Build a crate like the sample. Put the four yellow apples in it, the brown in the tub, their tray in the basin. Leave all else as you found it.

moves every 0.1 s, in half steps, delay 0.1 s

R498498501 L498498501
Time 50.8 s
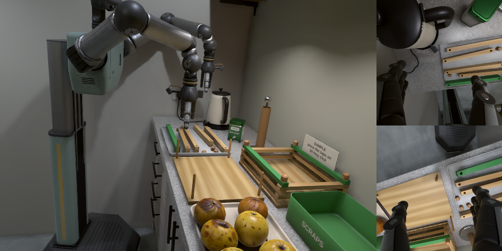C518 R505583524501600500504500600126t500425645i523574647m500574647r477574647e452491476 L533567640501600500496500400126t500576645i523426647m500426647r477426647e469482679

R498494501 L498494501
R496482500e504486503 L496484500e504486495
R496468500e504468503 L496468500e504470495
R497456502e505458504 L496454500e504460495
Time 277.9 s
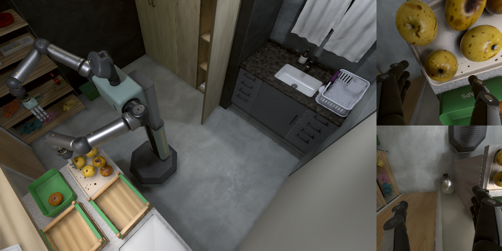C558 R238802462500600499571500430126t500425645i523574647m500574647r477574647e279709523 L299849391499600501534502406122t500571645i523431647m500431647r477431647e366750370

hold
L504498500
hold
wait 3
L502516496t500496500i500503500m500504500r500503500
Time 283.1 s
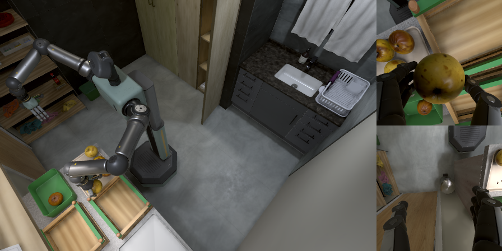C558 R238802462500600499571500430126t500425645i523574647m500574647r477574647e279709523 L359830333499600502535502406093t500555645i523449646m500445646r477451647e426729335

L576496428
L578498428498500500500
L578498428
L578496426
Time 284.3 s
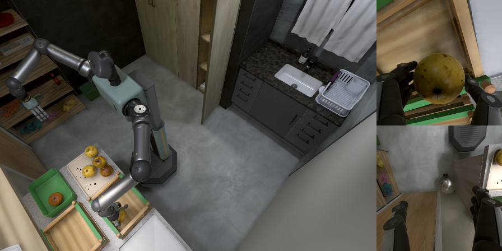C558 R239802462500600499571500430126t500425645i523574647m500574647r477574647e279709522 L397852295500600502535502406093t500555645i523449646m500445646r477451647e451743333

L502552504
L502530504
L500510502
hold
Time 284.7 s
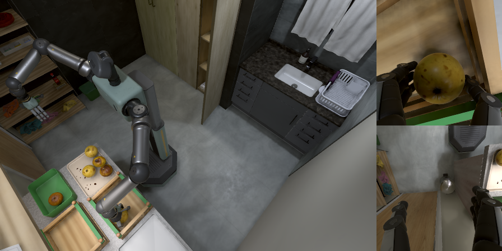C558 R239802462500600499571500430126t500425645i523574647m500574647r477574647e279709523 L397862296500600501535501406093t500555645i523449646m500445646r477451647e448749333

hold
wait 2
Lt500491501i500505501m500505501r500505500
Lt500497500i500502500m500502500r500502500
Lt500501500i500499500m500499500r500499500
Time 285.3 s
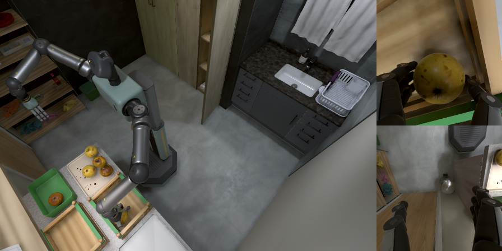C558 R239802462500600499571500430126t500425645i523574647m500574647r477574647e279709523 L397863295500600501535501406093t500556645i523449646m500445646r477451647e448749333

hold
Li500499500m500499500r500499500
L502492502t500501500i500499500m500499500r500499500
L502470502t500502500i500496500m500497500r500496500
L500444504t500506500i500492500m500494500r500490500
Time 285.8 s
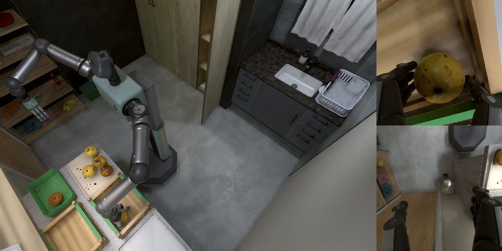C558 R239802462500600499571500430126t500425645i523574647m500574647r477574647e279709523 L397861296500600501535501406097t500558645i523448646m500443646r477449647e448749333

L493420511t500508500i500489500m500491500r500487500
L481408524t500509500i500489500m500490500r500488500e510458503
L459426546500496500500t500506500m500494500e492464501
L440458566502494500500t500503500m500499500
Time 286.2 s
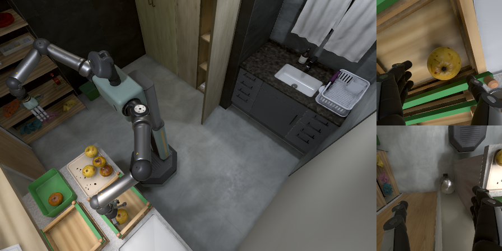C558 R239802462500600499571500430126t500425645i523574647m500574647r477574647e279709523 L394844299499600501535501406115t500566645i523436647m500434646r477436647e452742334

L429484579502494498500i500499500
L425500580500494498500
L424508584500492500500
L427508583502492502500e438502497
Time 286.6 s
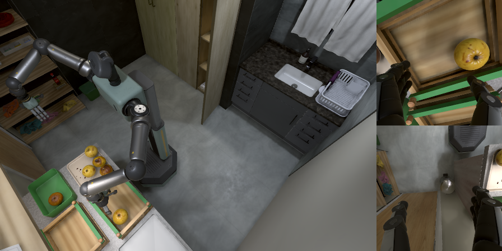C558 R238802462500600499571500430126t500425645i523574647m500574647r477574647e279709522 L378842316500600501540501408116t500568645i523434647m500434647r477435647e445740333

L426506585502494502500
L427504583500494500500
L427506583500494500500
L427508581500494500500
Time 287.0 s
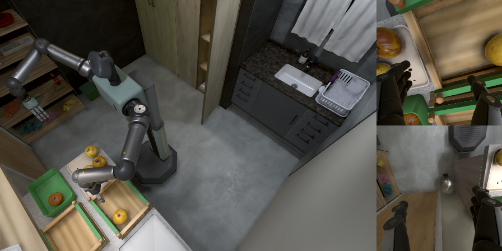C558 R239802462500600499571500430126t500425645i523574647m500574647r477574647e279709523 L363843331499600501544501410116t500568645i523434647m500434647r477435647e431741333

L425508580502492502500e416506515
L427508581502492502500e411508522
L427506581
L429506581500496500500
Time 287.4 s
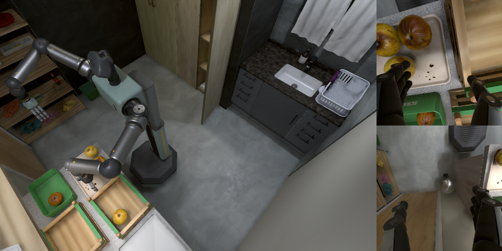C558 R238802462500600499571500430126t500425645i523574647m500574647r477574647e278709522 L344846351499600502549502413116t500568645i523434647m500434647r477435647e413743336

L431506577
L438506572
L450506557
L461508544
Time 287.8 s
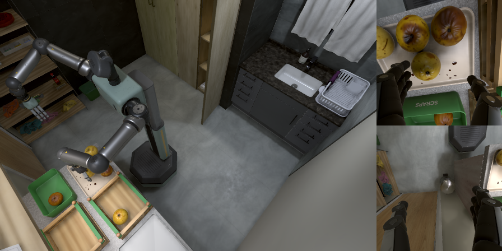C558 R238802462500600499571500430126t500425645i523574647m500574647r477574647e278709523 L331847366499600501550502414116t500568645i523434647m500434647r477435647e396746343

L477506528
L490502515
L499500506
hold
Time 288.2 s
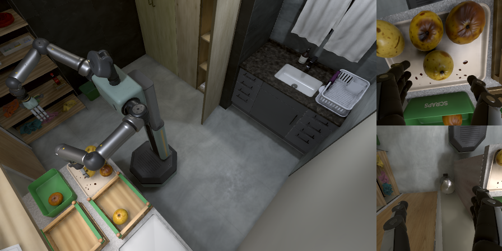C558 R238802462500600499571500430126t500425645i523574647m500574647r477574647e278709523 L324849373499600501550502414116t500568645i523434647m500434647r477435647e388748347

hold
hold
hold
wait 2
L500518500t500495500i500503500m500504500r500503500e489506507
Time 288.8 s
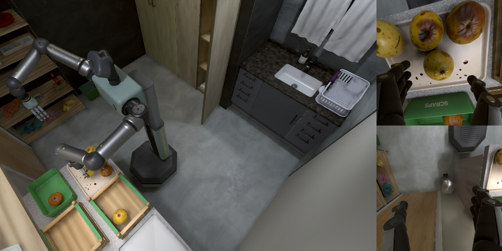C558 R238802462500600499571500430126t500425645i523574647m500574647r477574647e278709523 L324849373499600502550502414116t500568645i523434647m500434647r477435647e388748347

L498538502500498502500t500494500i500505500m500505500r500504500
L496554502m500505500
L496560502t500497500i500505500m500505500r500504500
L500554500t500498500i500505500m500505500r500504500
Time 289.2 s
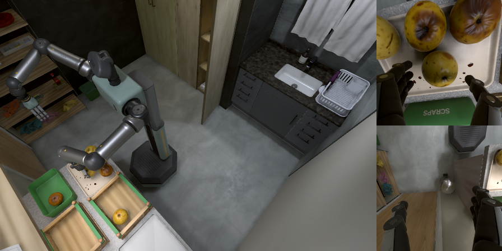C558 R238802462500600499571500430126t500425645i523574647m500574647r477574647e279709523 L323856373498600502551502414107t500563645i523438647m500439647r477438647e387752349

L504540500t500498500i500505500m500505500r500504500
L504524500t500497500i500505500m500505500r500504500
L504512500t500497500i500505500m500505500r500504500
Lt500497500i500505500m500505500r500504500
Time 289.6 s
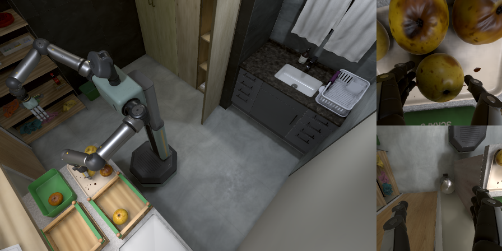C558 R238802462500600499571500430126t500425645i523574647m500574647r477574647e279709523 L323866373498600501551502414099t500561645i523444647m500444646r477442647e385758350

Lt500496500i500505500m500505500r500504500
Lt500496500i500505500m500505500r500504500
Lt500496500i500505500m500505500r500504500
Lt500496500i500505500m500501500r500504500
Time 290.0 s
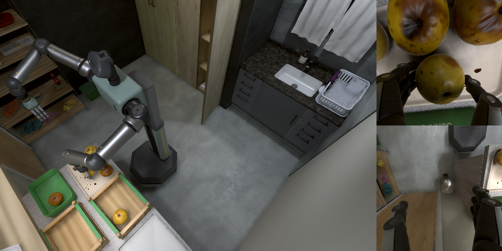C558 R238802462500600499571500430126t500425645i523574647m500574647r477574647e279709523 L323866373498600501551502414090t500557645i523450647m500449646r477447647e385759350

Lt500496500i500505500r500504500
Lt500495500i500505500r500504500
Lt500501500i500501500r500505500
Lt500501500r500505500
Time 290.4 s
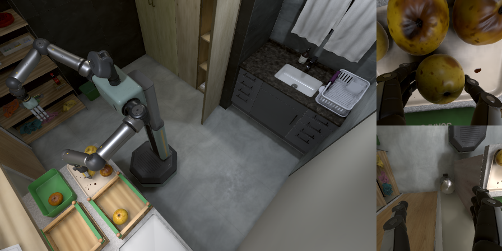C558 R238802462500600499571500430126t500425645i523574647m500574647r477574647e279709523 L323866373498600501551502414088t500554645i523453647m500449646r477452647e385759350

Lr500505500
Lr500505500
Lr500505500
Lr500505500
Lt500492500i500502500m500503500r500501500
Lt500488500i500505500m500505500r500503499
Lt500484500i500507500m500507500r500505499
Lt500486500r500507499
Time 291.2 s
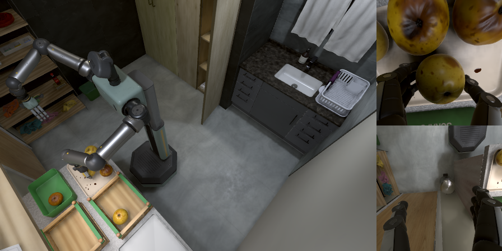C558 R238802462500600499571500430126t500425645i523574647m500574647r477574647e279709523 L323866373498600501551502414086t500553645i523454647m500450646r477457647e385759350

Lt500486500i500508500m500508500r500508500
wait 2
L504472500
L504442498
L504410496e507442489
